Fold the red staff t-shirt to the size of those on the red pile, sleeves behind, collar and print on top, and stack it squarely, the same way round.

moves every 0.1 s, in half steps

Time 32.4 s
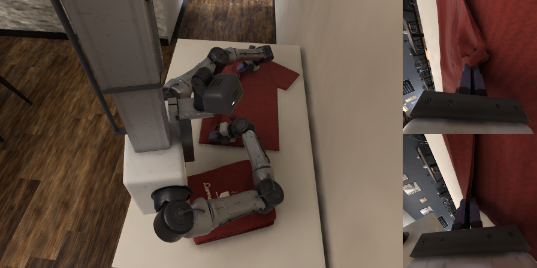C555 R505771435418556511556583493010e554743349 L546772554426567510566574491009e513718509

L500498500
hold
R500500500500500500507 L500498500500500500507
hold
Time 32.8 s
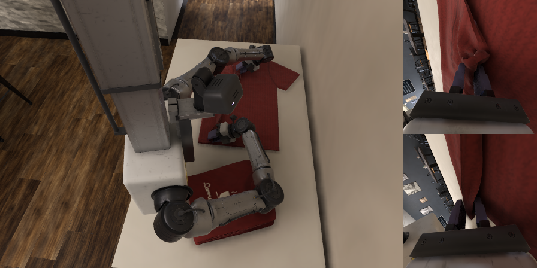C555 R505771435418556511556583493021e554743349 L546771553426567510566574491022e513718509

R502498499500500500507 L500498500500500500507
hold
R502496499 L500498500
R503496501 L501498502
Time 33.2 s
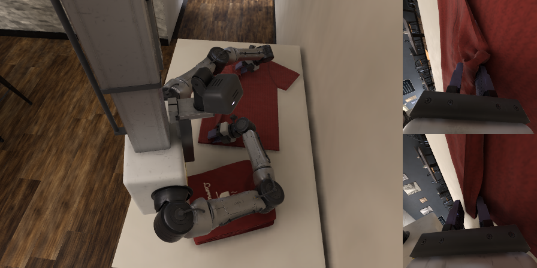C555 R505770435418556511556583493028e554742349 L546771553426567510566574491029e512717509

R504498501500500500504e504492499 L503498501500500500505
R506498500 L506498498
R510498498500500500503 L508496497
R510498498499500498500 L508496499499500498500
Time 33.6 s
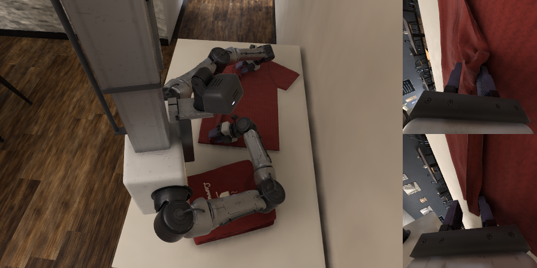C555 R507770435418556511556583493035e555741349 L547770553426567510566574491034e514717508

R510496498498500494500 L510496498498500494504
R514494497498500490500 L515494499499500492500
R518492498498500488504 L518490498498500490503e504486499
R522492496498500488500 L522488496498500488500e508484499
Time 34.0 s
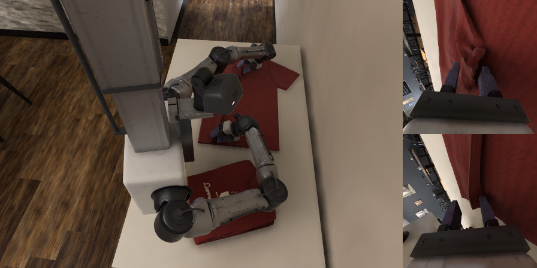C555 R509768435422561510561579491039e556738349 L550769553430571509570571491041e515716508

R523490498500500487503 L525488497498500488500
R525488497500500487500 L525488497498500490500
R525486497497500486500 L524486496498500490504
R526488497496500484500 L522486496497500486500
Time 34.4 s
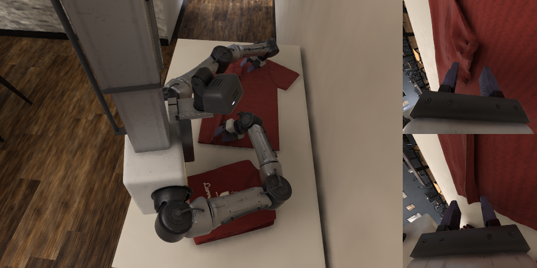C555 R515766434429570509569571490042e559732349 L556766552437577508577563490045e517714506

R528488496497498480504 L521486499498500482500
R528490496496498472500 L521488499497500475500
R530490495496500465500 L520488497495500470503
R533488497494500462500e509434507 L519488495495500468500
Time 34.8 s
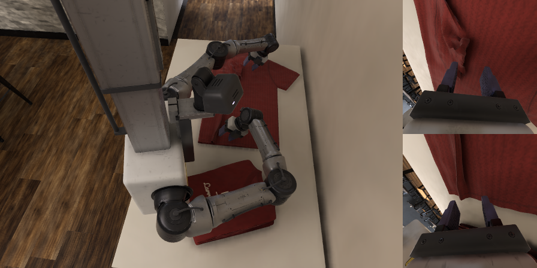C555 R521764433443582507581557489046e561722349 L560764552451587506586550488048e512710510

R537486495494500462500e507430508 L519486495497500467500
R537486495494500462500e503434509 L521486492497500467500
R538486494494500462504e501438508 L519486493494500466503
R538484494494500462500e498440511 L519484493494500466500
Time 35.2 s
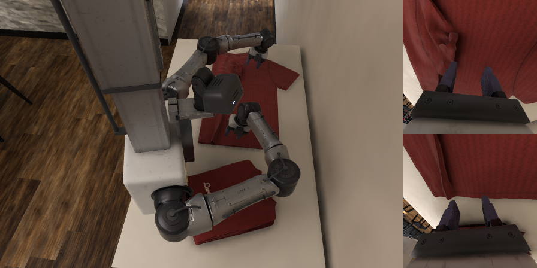C555 R530760432473596503595528487046e562708351 L565760550477597503596524487051e502708516

R540484494494500462506e495440510 L517484494495500468500
R541482496494500462500 L516482492495498468500
R540484494496500465500 L514484493495500470500
R525488497499500479500 L509488495497500480500
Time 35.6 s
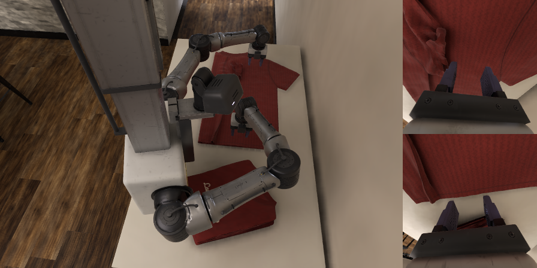C555 R538757431496600500599504487052e560696353 L568757549497600500599503487051e493707520

R508496499499500492500
R502500499
hold
hold
hold
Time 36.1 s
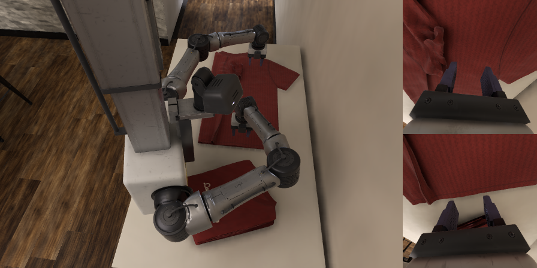C555 R539756431500600500599500487052e560695354 L568756548500600499599500487051e491707520

B500500495
B500500481
L502500499 B500500463
B500500449
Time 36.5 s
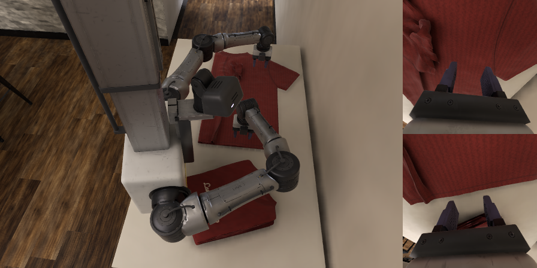C555 R542756427500600500598500481052e559695348 L577756543500600499598500481051e500707518

B500500446
B500500453
B500500469
hold
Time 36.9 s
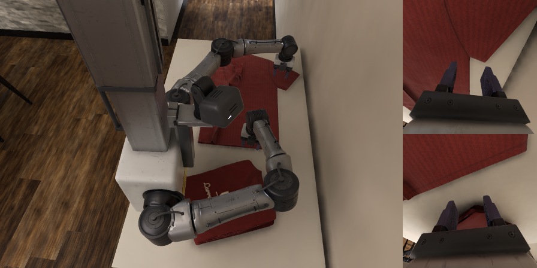C555 R549756414500600500595500468052e555695334 L600757524500600499595500468051e519707511

hold
hold
hold
hold
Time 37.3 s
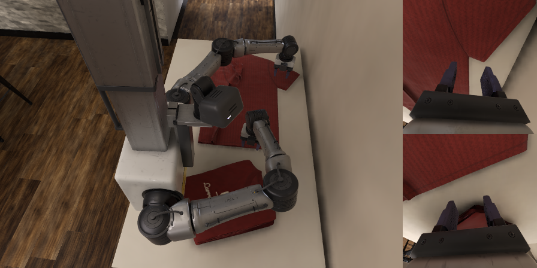C555 R548756415500600500595500468052e555695334 L600756525500600500595500468051e519707511

hold
hold
R518502508502498499500 L512502510506504498500
R537502514506494498497 L524504519511508494500
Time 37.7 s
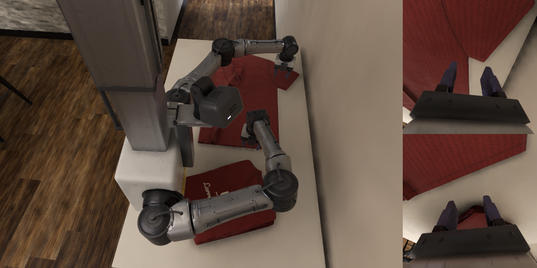C555 R550757415500600500595500468052e555695335 L601757525500600501594500467051e520707511

R549504518508492497500 L534506522512510493500
R552506519508492497500 L535508526514510493500
R553510523508490499500 L536512527518510491500
R553512523510490498500 L534514530520512491497
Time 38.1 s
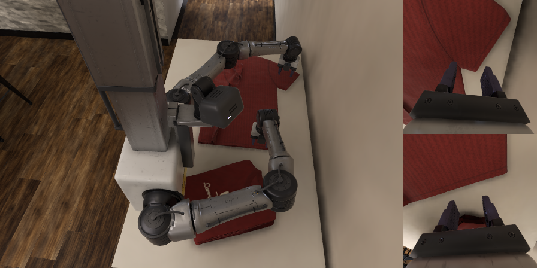C555 R561758419501600506597501475049e555699336 L608758530506599512592499460051e525708507

R551514522509490497500 L534514528520514491500
R547516519509490497497 L534516528520514491500
R541516519511488496500 L531518527522514490500
R531518516511488496500e500516506 L526518525522514490500
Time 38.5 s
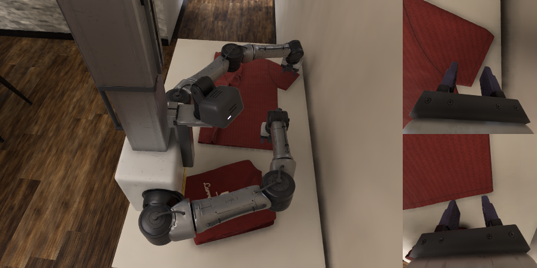C555 R571761424502599513599500483046e554705338 L615762537515596525587499450048e530710504

R524520514508492497500 L521518522514510493500
R519522510 L516520520507506495500
R514524510 L514522516
R511526507502500499500 L511524513502500499500
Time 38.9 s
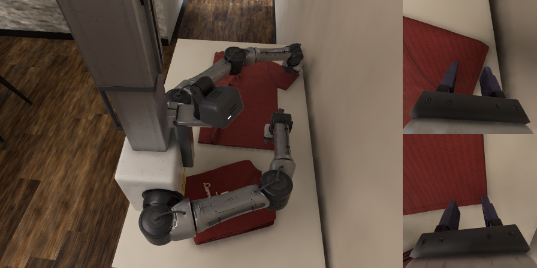C555 R575766426502599517599500486046e554708341 L619766541520593531584500446048e533712501

R508526505 L509524512
R508526504500500500500 L506522511
R503524503 L503520508
R503520501 L503516508
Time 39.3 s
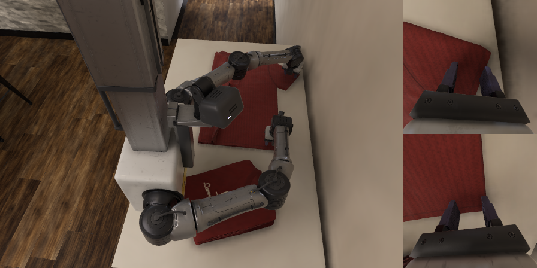C555 R577772427502598517599500487046e553712342 L620771543520593531584500446048e537715497

R500512500 L501510504
R500504500
hold
hold
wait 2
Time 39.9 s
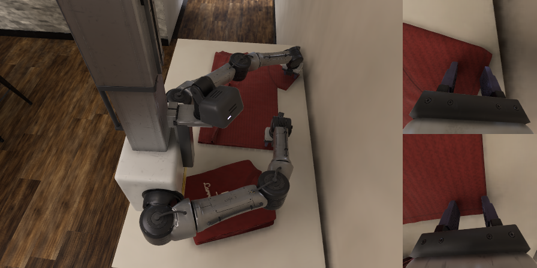C555 R577773427502598517599500487046e553713342 L621772544520593532584500446048e537716496

R499506498 L500504500
R497510499 L498510501
R496512499 L496514501
R496510499 L497512503
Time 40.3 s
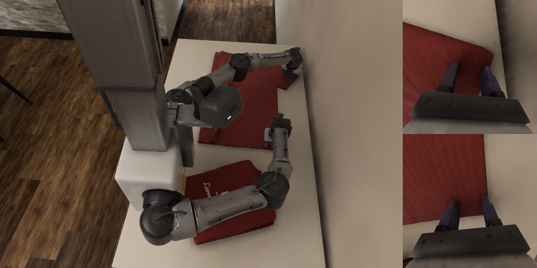C555 R577774427502598517599500487046e553714342 L620774544520593531584500446048e537717496

R497504499 L499508504500500500497
L501508502500500500496
R500502500 L500506500500500500509
R500506500
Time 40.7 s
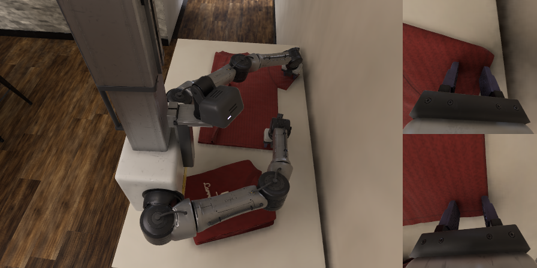C555 R577775427503598517599500487046e553714342 L620775544520593531584500446044e538718496

hold
R497506499
L499508498
hold
hold
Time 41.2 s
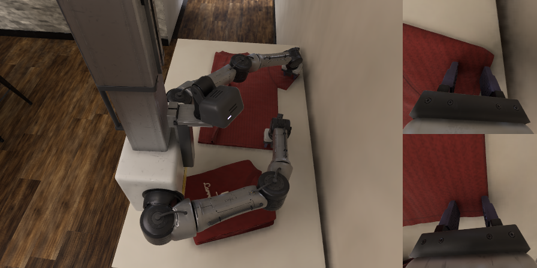C555 R577776427502599517599500487046e553714342 L620775544520593531584500446046e538718495

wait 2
R497504499500500500490 L497506499500500500490
R496504499500500500490 L496506499500500500490
R494506500500500500490 L496508499500500500490
R492506501500500500490 L494508502
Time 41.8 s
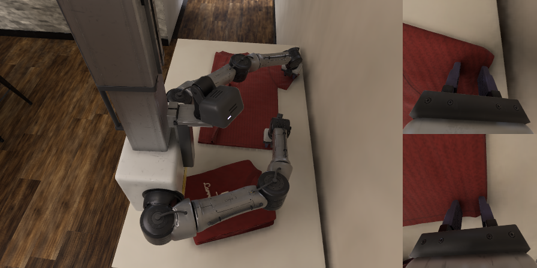C555 R576776427502599517599500487036e553714342 L620775545520593531584500446037e538718496

R491506499500500500490 L492508503500500500490
R489506500500500500490 L490508502
R489506500500500500490 L489508504502500499490
R489506500500500500495 L491508503501500502490
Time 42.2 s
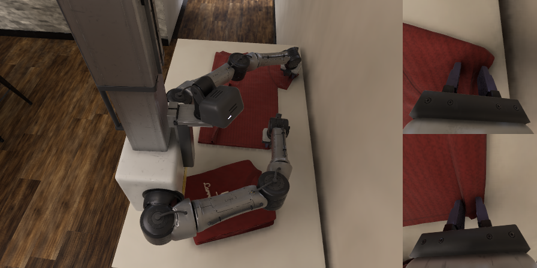C555 R575776428503599517599500487022e553714342 L619775545521593531584499446036e536717498

R489506500502500499490 L491508503501500502500
R491506499 L490508502
R491506499500500500495 L491508503500500500490
R489508500 L491508503500500500490
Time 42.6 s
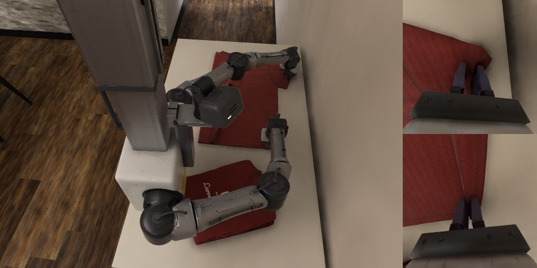C555 R573776428503598517599499487010e553714342 L618775546520593531584500446017e535717498

R489508500500500500497 L490508502500500500490
R489506498 L490510502501500502492
R489506498 L490510502501500502495
R489508500 L492510501
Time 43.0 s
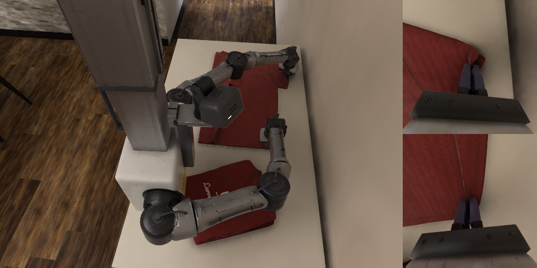C555 R572775428503598517599499487006e553714342 L617775547520593531584500446004e534717500

R489508500 L490510502
R489506500501500502500
R491508499 L491510503
R493508498
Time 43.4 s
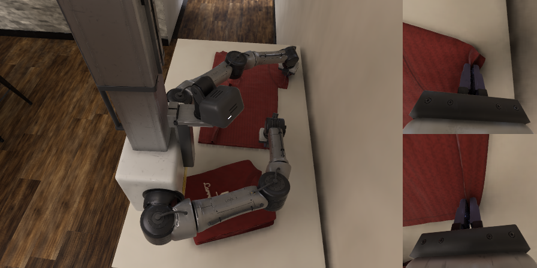C555 R571776428503598517599500487006e553714342 L616775547520593531584500446004e533717500

hold
hold
R495506498 L494508500
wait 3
R495502498500500500500 L494498500500498500500
R495498498499500498500 L492488501500496500500
R496494499499500496500 L494476500498494501500
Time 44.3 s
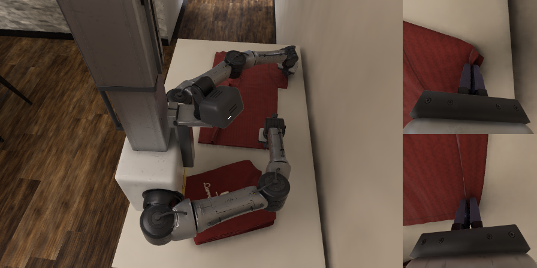C555 R571775428503598517599499487006e553714342 L616774547520593531585500447004e532716501

R496490501499500496495 L497468499498494501500
R498486501501500496500 L496462501497492499500
R498484501500500494500 L490462502497492499500
R496484499500500494500 L485458501497492499500
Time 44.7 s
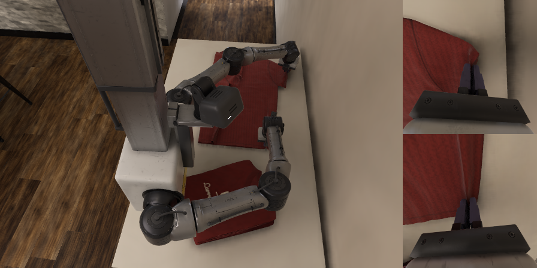C555 R570772428507598517599495487004e553711341 L614766547519593531588498452004e530713503

R492484501500500494500 L482456502495492498500
R494482500499500492500 L478454504494490496500
R492482503497500491500 L474454503494490496500
R488484502497500491500 L470454505494490496500
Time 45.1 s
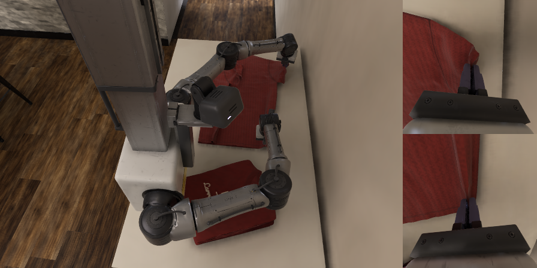C555 R569769428512598516599490487004e553708341 L609756548519594529591495458004e523709509

R486484503498500490500 L464456507494490496500
R485484501498500488500 L460458506494490496500
R485484501498500488500 L453460506493488494500
R484484502500500487500 L449462506493488494500
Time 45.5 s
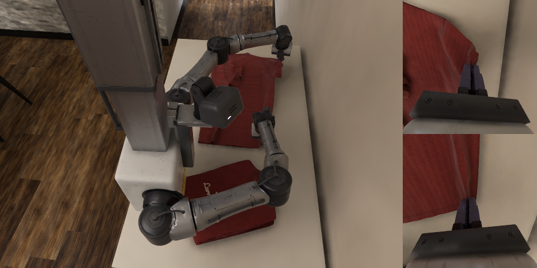C555 R566765429520597514597481487004e553703342 L601747549520594526593489466004e513706515

R482488502500500487500 L447466507493490494500
R482490502498500488500e495474510 L447472507493490492500
R482490502498500488500 L445476507493490492500
R480490503498500488500 L443480508491490493500
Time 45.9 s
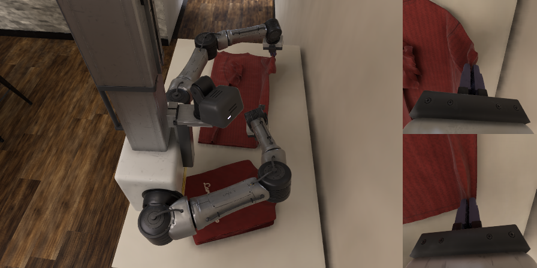C555 R562763429529595514595473487004e552698344 L589740550524594524595483474004e499704520

R480494503498500488500 L445484507491490493500
R482496502498500490500 L448490508493492492500
R484496502498500490500 L450496508493492494500
R484498502498500490500 L453498506493492494500
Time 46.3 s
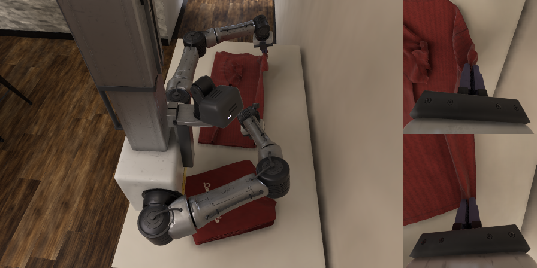C555 R558761430537592513593465487004e551696346 L577737552527594520595476481004e486704523

R485500501498500490500 L457500505493494494500
R487500500499500492500 L460500506493494494500
R489500500497500492500 L465500504495494493500e462504506
R494500500 L482500502e478506504
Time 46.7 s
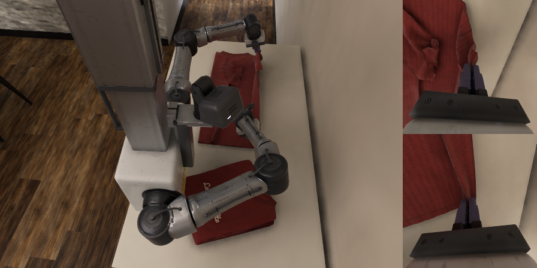C555 R555761430542590512590459488004e550694348 L569737553531593518595471487004e476704524

L494500500e494504502
L500498500498500501500
hold
hold
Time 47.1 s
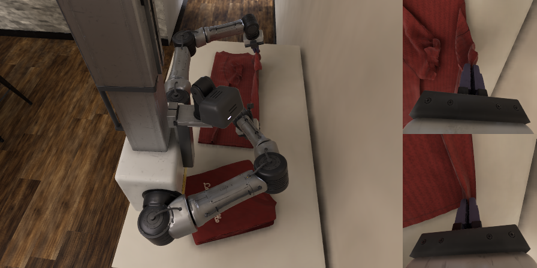C555 R554761430543590511590459488004e550694349 L568737553531593517595470488004e475704524

hold
hold
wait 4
L502500499
L504500499 B500500501
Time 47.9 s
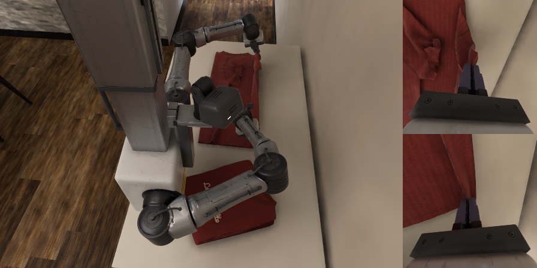C555 R554761430543590511590459488004e550694349 L568737553531593517595471487004e475704524

R503498497 L508500497 B500500502
R504498494500502500500 L511500494500502500500 B500500504
R505500492 L516500490 B500500506
R507500489500504500500 L519500487500504500500 B500500508
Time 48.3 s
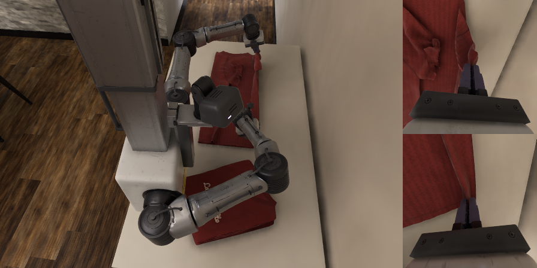C555 R554761430543590511590459488004e551694349 L568737553531593517595471487004e476704524

R508500486 L524500485500504500500 B500500510
R509500484499504498500 L528500483500504500500 B500500511
R511500483499506498500 L531500480500504500500 B500500513
R510500481500506500500 L536500476500506500500 B500500514
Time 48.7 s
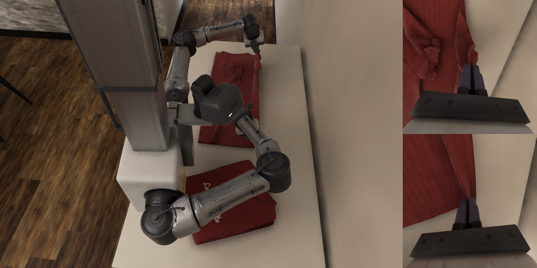C555 R554761430543590511590458488004e552694349 L568737553531594517595471488004e475704524

R511500479500506500500e505492485 L540500475500506500500 B500500516
R514500476500508500500e506492483 L544500473499508498500 B500500517
R516500475500508500500e508496480 L545500473501508497500 B500500519
R516502473500508500500e508498480 L548500469502508499500 B500500520
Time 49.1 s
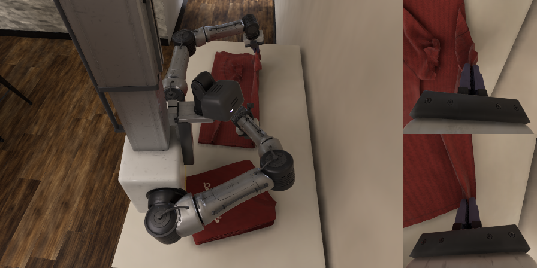C555 R554761430543590512590459488004e555693350 L568737553532593517595470487004e475704525

R515500471499508498500e508492476 L552500466500508500500 B500500521
R517500470499508498500 L553498466500508500500 B500500522
R519500470500508500500 L555498465500508500500 B500500522
R517500470500510500500 L555500465500508500500 B500500523
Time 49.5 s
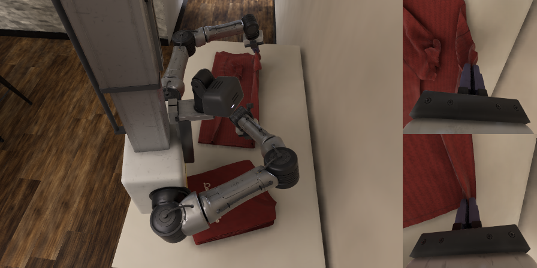C555 R554761430543590512590458488004e559692352 L568737553532593517595470487004e475704525

R518500468500510500500 L556500462500510500500e550496490 B500500524
R518500468500510500500 L558500462500510500500e549492488 B500500524
R518500468500510500500 L561498463499510498500 B500500524
R518500468499510498500 L561500463500510500500 B500500525
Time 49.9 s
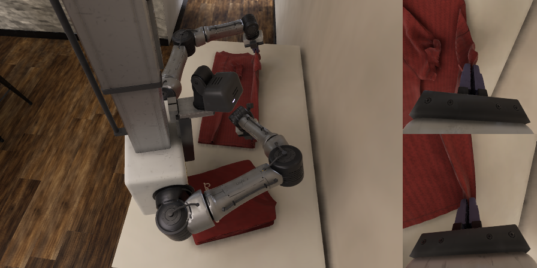C555 R554761430543590512590459488004e562691354 L568737554532593517595470487004e475703524

R520498467499510498500 L558500462500508500500 B500500525
R518500468500508500500 L558500462500508500500 B500500524
R520500467500508500500 L557500464500510500500 B500500524
R518500468500510500500 L557500464500510500500 B500500523
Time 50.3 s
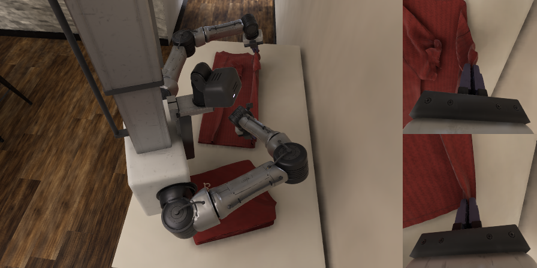C555 R554761431543590512590458489004e566691356 L567737554531593517595470488004e475703523

R519500470500510500500e507488478 L555500465500508500500 B500500523
R515500471500508500500e507488478 L555500465500508500500 B500500522
R516500473500508500500e509496478 L552500468500508500500 B500500521
R516500473498508501500 L548500469500508500500 B500500520
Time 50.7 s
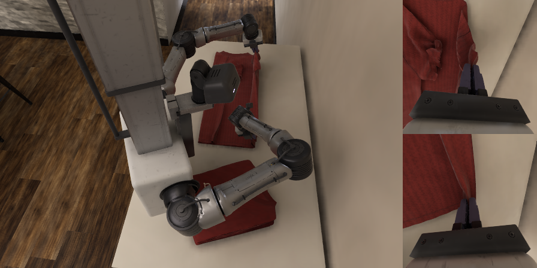C555 R554761431543590512590459489004e569689358 L567737554531593517595471488004e475703522

R516500475499508498500 L545500471500508500500 B500500519
R513500478499506498500 L544500473500506500500 B500500518
R511500479500506500500 L542500474500506500500 B500500517
R511500479500506500500 L538498475499506498500e533492490 B500500515
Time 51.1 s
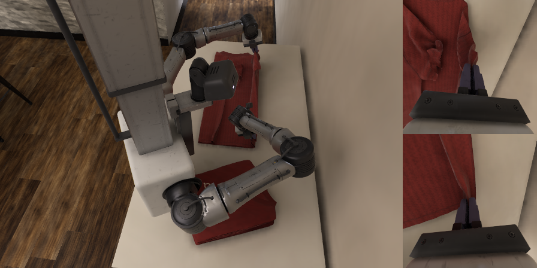C555 R554761431543590512590458489004e572689360 L567737554531593517595471488004e475703520

R512500481500506500500 L533500479499506498500 B500500513
R510500486 L528500483500504500500 B500500512
R508500486500504500500 L524500485500504500500 B500500511
R507500489 L521498488 B500500509
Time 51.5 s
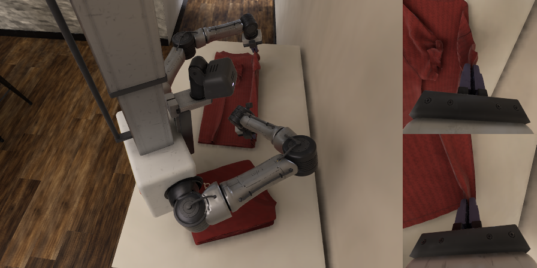C555 R554761431542590512590459489004e574689361 L566737554531593517595470489004e475702519

R505500492499502498500 L516500492500502500500 B500500506
R504500494499502498500 L512500493 B500500504
L507500495 B500500503
R502498499
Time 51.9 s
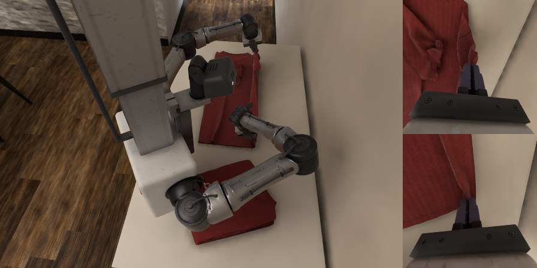C555 R554761431543589512590458489004e574689362 L566737554531593517595470489004e475702518

hold
R500500500
hold
L500500500
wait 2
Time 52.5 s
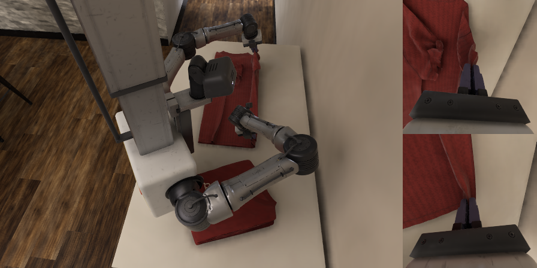C555 R554761431543590512590458489004e574689362 L566737554531593517595470489004e475702518

R497500499499500496500 L492500501497498497500
R495500498500500494500 L481502501496498495500
R491500499499502492500 L473504501495496493500
R491500499499502492500 L470506500493496492500
